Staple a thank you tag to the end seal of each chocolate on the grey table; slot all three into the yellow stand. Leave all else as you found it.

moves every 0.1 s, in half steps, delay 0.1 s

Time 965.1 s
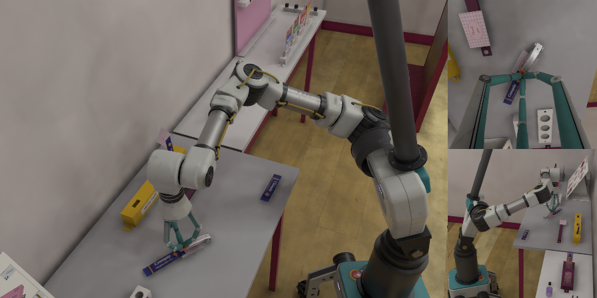C543 R460728400500600500550500413003t500492699i507504699m494504698e509652479

R500528498t500500501
R500528498i498499499m499499501
R502522500t500506498i490495496m507495497
Rt500512495i483490492m515491493
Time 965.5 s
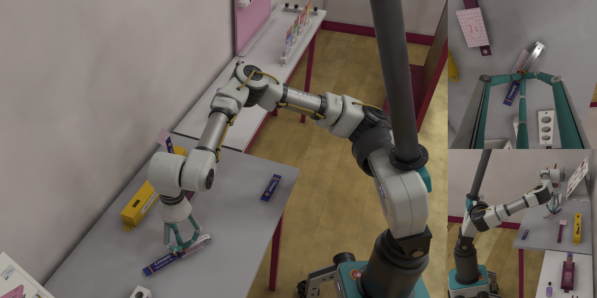C543 R460729400499600500550500413002t500493699i506504699m494504698e508653479

Rt500512495i483490492m516490493
Rt500514495i480489491m519489492
Rt500520491i472485485m526485486
Rt500523490i469483483m529483484
R503510497t500522490
R503500497t500524489i468482482m531482483
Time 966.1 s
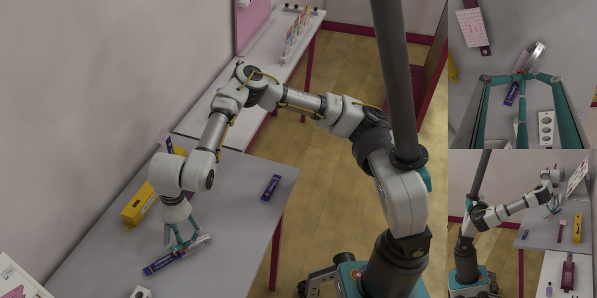C543 R460730400499600500550500413000t500495697i504502697m497502697e508653479

R506486499i467482481m531482482
R509472502
R513462503e510480506
R513458503
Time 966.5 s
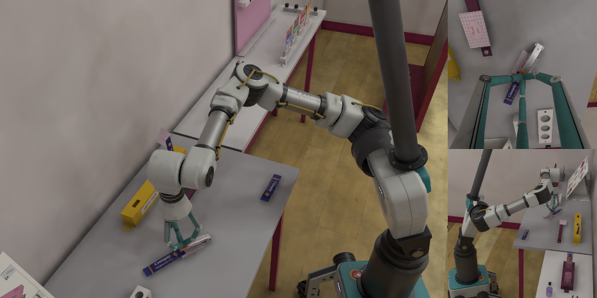C543 R460727400500600500550500413000t500496697i504502697m497502697e508653479

R511458502
R506468499t500521491i471484484m527484485
Rt500524490i468482482m531482483
R502490498m530482483
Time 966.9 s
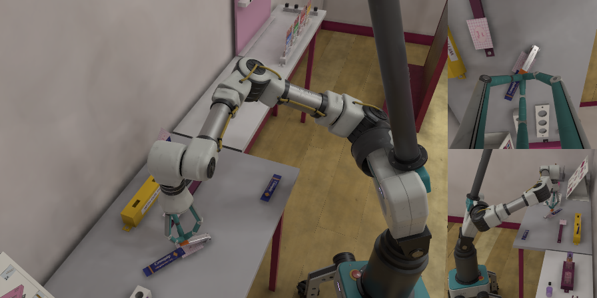C543 R461721401500600500550500413000t500496697i504502697m497502697e510649479

Rt500523490
Rt500521491i470484484m528483485
Rt500519492i473485486m525485487
Rt500483502i509506502m490505502
Rt500482502m490505502
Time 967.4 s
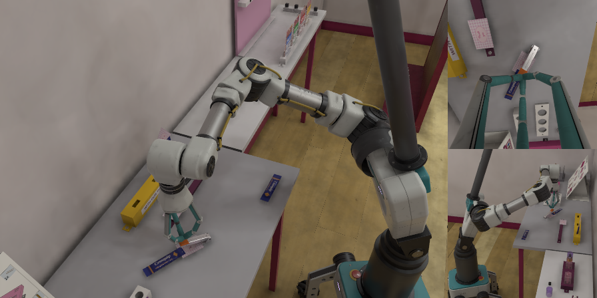C543 R461720401500600500550500413000t500496697i504502698m497503697e510648479

Rt500482502
Rt500481501
Rt500481501
hold
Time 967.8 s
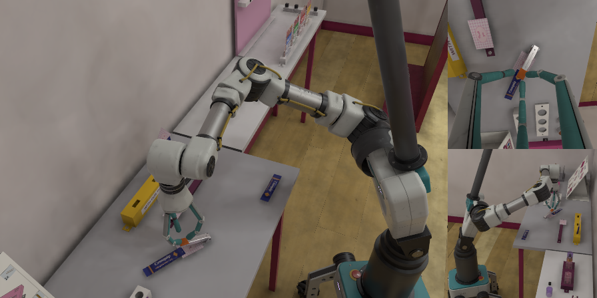C543 R461720401500600500550500413027t500470699i513508699m487507699e510648479

hold
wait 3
R499500494500498500500
R493502487500496500500
R485506477500494500500
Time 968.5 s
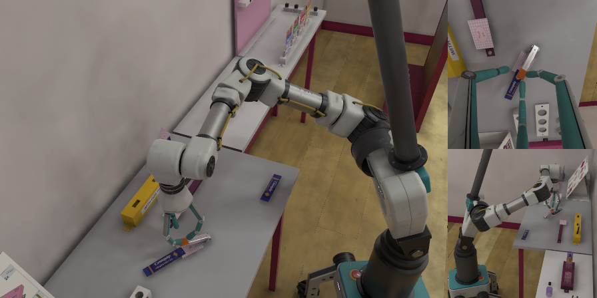C543 R461720401500600500550500413034t500460700i513508699m487507699e510649479

R478510466500490500500
R475518460500488500500
R475528462500488502500
R479538472500492502500
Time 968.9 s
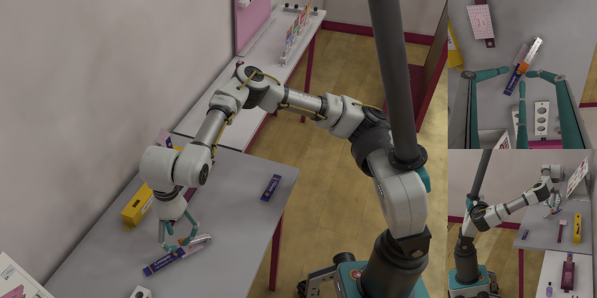C543 R458722396501600500554500416034t500460700i513508699m487507699e509652473

R488544482e491526477
R494546491500498500500
R499542496
R502532498
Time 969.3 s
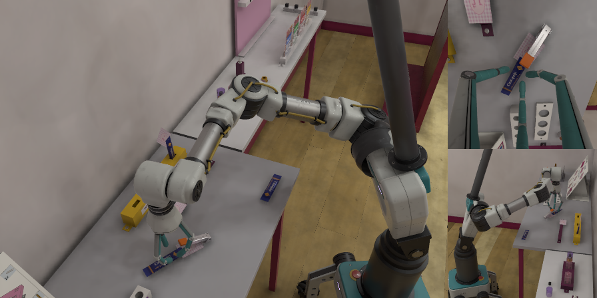C543 R454730392500600500557500418034t500460700i513508699m487507699e507656468

R502522500
R504510499
hold
hold
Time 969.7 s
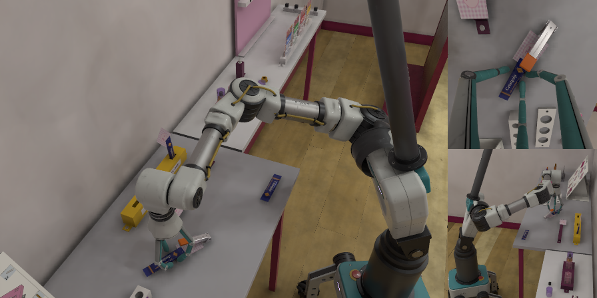C543 R454735392500600500558500418034t500460700i513508699m487507699e506658469

hold
Rt500507500i496498500m503498500
Rt500506500
Rt500506500i497498500m503498500
Rt500506500
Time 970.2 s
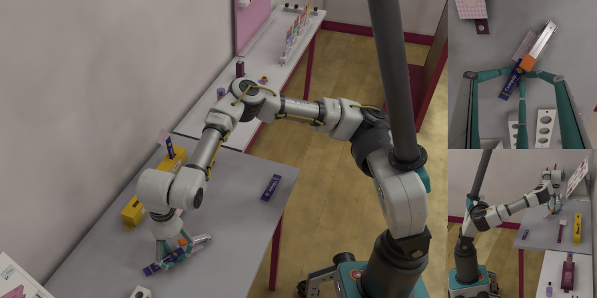C543 R455735392500600500558500418027t500465700i510506699m489506699e506658469

Rt500506500
Rt500506500
Rt500506500
Rt500506500i500498500m501499500
Ri500497500m501497500
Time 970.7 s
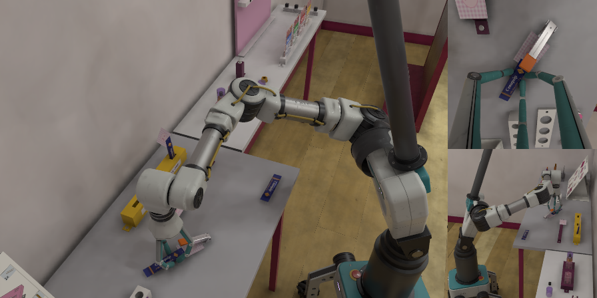C543 R455735392500600500558500418022t500470700i509507700m490506700e506658469

Ri500496500m501496500
Ri499495499m501495500
Ri499494499m501494499
hold
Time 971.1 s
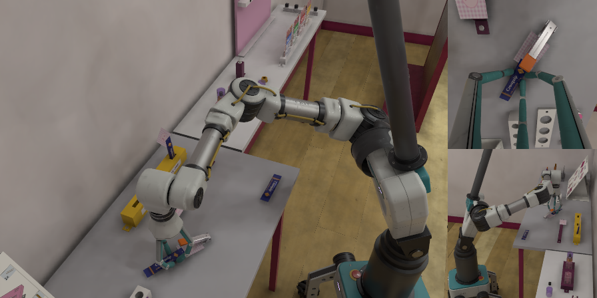C543 R455735392500600500558500418022t500471701i510506700m491506700e506658469

hold
R497498497
R490494494
R477490491
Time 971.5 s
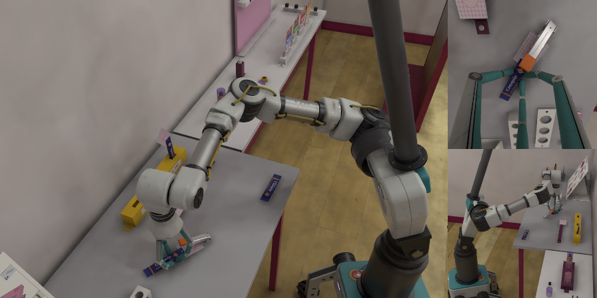C543 R454735392500600500557500418021t500470701i510505700m491505700e506658469

R463486492
R447482501500498502500
R437478510500492502500
R437468520500482502500e503514456
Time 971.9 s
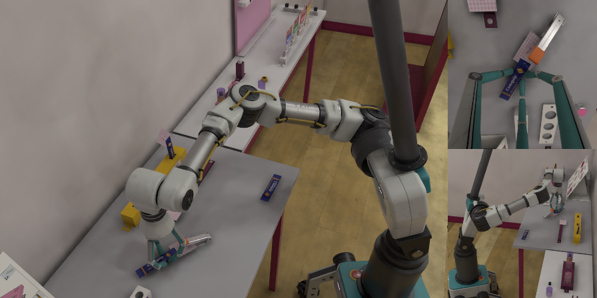C543 R448733391500600500558500418021t500470701i510505700m491505700e506660464

R450458525500472502500e504502460
R470446529504460499500
R486438528508448498500
R496438529513444495500
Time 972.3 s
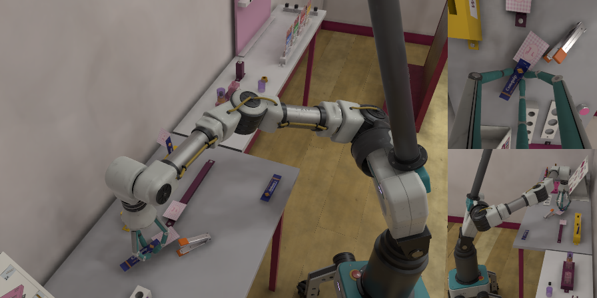C543 R439726396500600501569500428021t500470701i510505700m491505700e507660458

R501442531519442492500
R506450536526444490500
R511456539530444489500
R513460542535446490500
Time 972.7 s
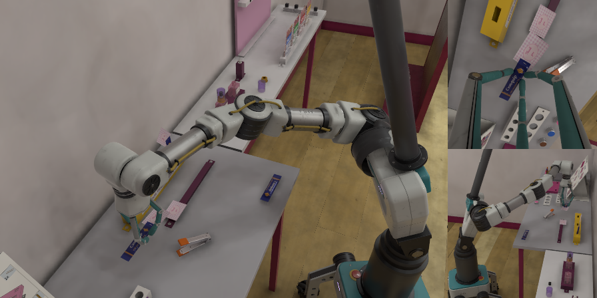C543 R438716402503599511589502455021t500470701i510505700m491505700e509659449

R515462548537446492500
R517466549540448495500e505488495
R518470555540448497500e499472531
R521472557541448501500e501454553
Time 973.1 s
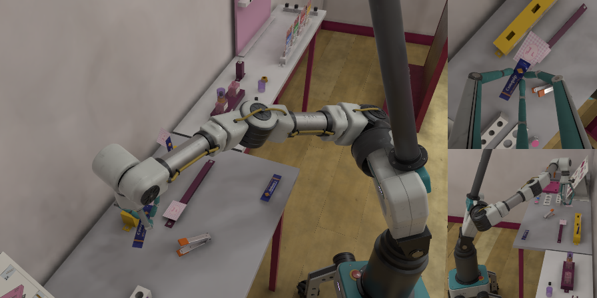C543 R439710411501595532599504487021t500470701i510505700m491505700e512658443

R521478559542450503500e511440557
R522480561540450505500
R520484563539450508500
R519488566537450510500e538416561
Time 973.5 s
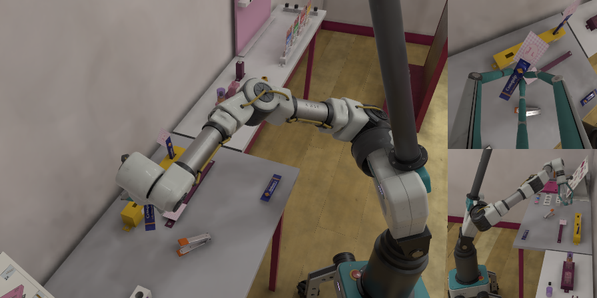C543 R441705423486584553598505519021t500470701i510505700m491505700e513647454

R521490567538450512500e544416560
R523490567536450517500e536434570
R519494567534450517500e523460585
R515500566531450520500
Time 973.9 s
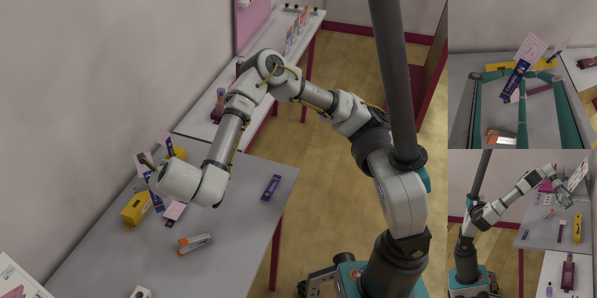C543 R442702435462568563587504549021t500470701i510505700m491505700e519633466

R514498564529450522500e515484597
R514498562528450526500e507504605
R508502562529452528500e498524613
R503506561528456533500e493540606
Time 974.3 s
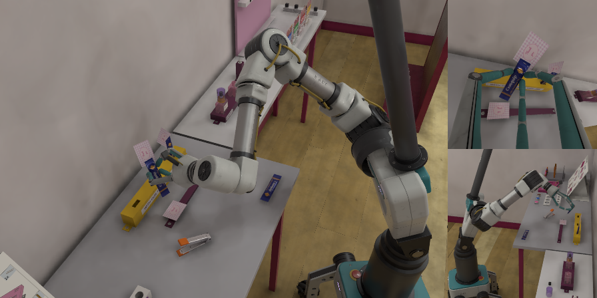C543 R442700447435549558568503574021t500470701i510505700m491505700e523629484

R498506556529460537500e491546596
R493510551528468541500e481558574
R487514544526476541500e472572557
R483518533520486536500e468566532
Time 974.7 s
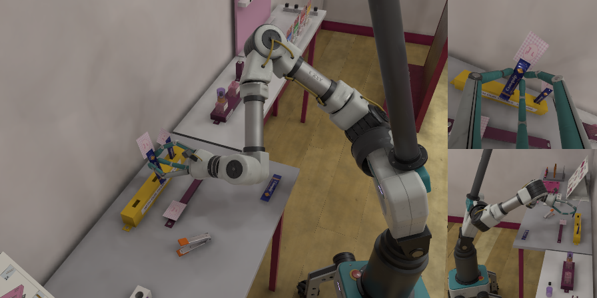C543 R441700457414525545547501588021t500470701i510505700m491505700e522636501

R484518522515494530500
R488512513509498521500
R493508506
R497504503503500505500
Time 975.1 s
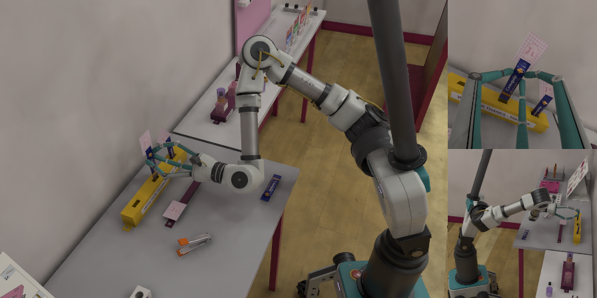C543 R437702462409504541541500591021t500470701i510505700m491505700e517645504

hold
hold
hold
hold
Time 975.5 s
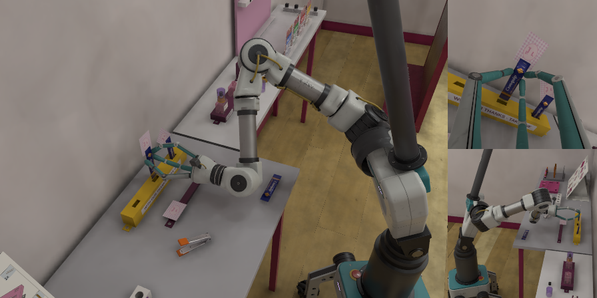C543 R437703462409501541541500591021t500470701i510505700m491505700e516646503

hold
R500496500497498497500e502508520
R498496502494496491500e508516543
R499498506492494490500e508524554
